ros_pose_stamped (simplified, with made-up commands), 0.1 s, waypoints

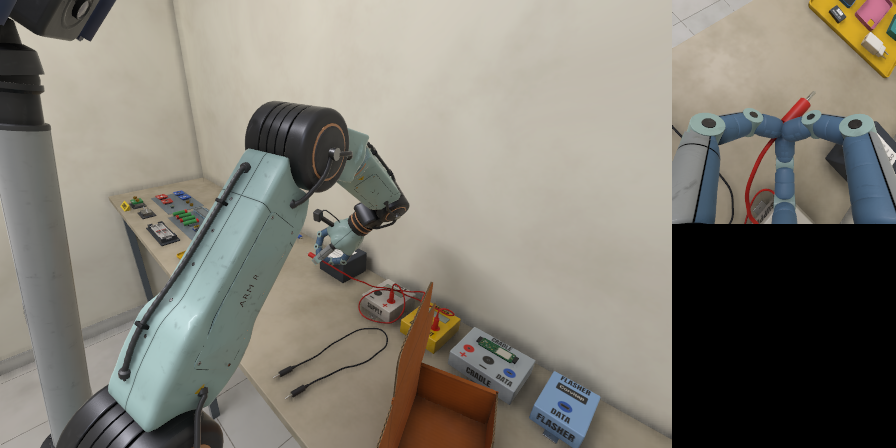R 432 280 181, -32 59 -74, 92 38 -9, 1, tips 0 -10 132, 5 3 130, -8 6 133. Base. Camera -26 -288 629, 61 67 -43, 74 -67 1
pose: {position: {x: 0.4317, y: 0.2804, z: 0.1811}, orientation: {x: -0.533, y: -0.765, z: -0.163, w: 0.321}}
gripper: {position: 0.0013}
thumb: {thumb_x: 0.0000, thumb_y: -0.0096, thumb_z: 0.1325}
index: {index_x: 0.0052, index_y: 0.0033, index_z: 0.1300}
middle: {middle_x: -0.0083, middle_y: 0.0058, middle_z: 0.1326}
base: {forward: 0.0000, left: 0.0000, turn_left: 0.000}

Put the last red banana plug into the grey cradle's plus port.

pose: {position: {x: 0.4432, y: 0.2667, z: 0.2238}, orientation: {x: -0.605, y: -0.688, z: -0.166, w: 0.366}}
gripper: {position: 0.0001}
thumb: {thumb_x: 0.0000, thumb_y: -0.0058, thumb_z: 0.1299}
index: {index_x: 0.0040, index_y: 0.0027, index_z: 0.1293}
middle: {middle_x: -0.0034, middle_y: 0.0019, middle_z: 0.1289}
base: {forward: -0.0001, left: -0.0002, turn_left: 0.000}
